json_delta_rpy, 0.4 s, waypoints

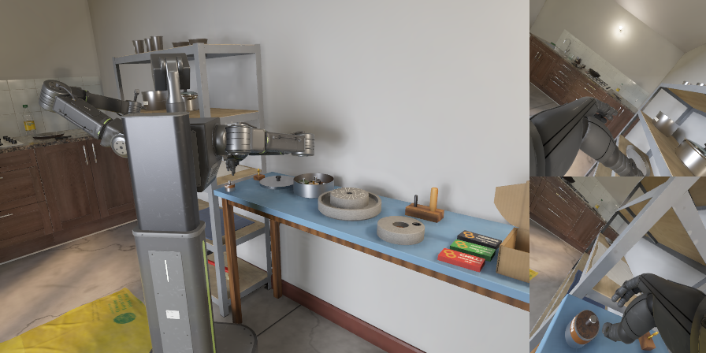R 503 -57 99, 24 16 -96, 80 53 29, 33, tips 13 17 104, 20 62 105, 5 62 105, -9 33 55, -18 33 50. L 474 383 423, 99 -4 -15, -5 -100 -6, 81, tips 13 10 103, 18 -89 104, 3 -89 105, -11 -90 102, -24 -88 86. Base. Camera -1120 -517 556, 94 17 -28, 16 -99 -5

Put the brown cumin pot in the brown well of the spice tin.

{"right": {"position": {"x": -1.5, "y": 13.2, "z": -17.8}, "rotation": {"roll": 0.5, "pitch": -0.9, "yaw": 4.0}, "thumb": {"thumb_x": 0.0, "thumb_y": -1.0, "thumb_z": 0.9}, "index": {"index_x": -0.2, "index_y": 0.0, "index_z": 0.5}, "middle": {"middle_x": 0.0, "middle_y": -0.1, "middle_z": 0.0}, "ring": {"ring_x": 0.0, "ring_y": 0.0, "ring_z": 0.1}, "little": {"little_x": 0.2, "little_y": 0.0, "little_z": 0.1}}, "left": {"position": {"x": 0.0, "y": -0.3, "z": 0.1}}, "base": {"forward": -0.1, "left": 0.0, "turn_left": 0.0}}
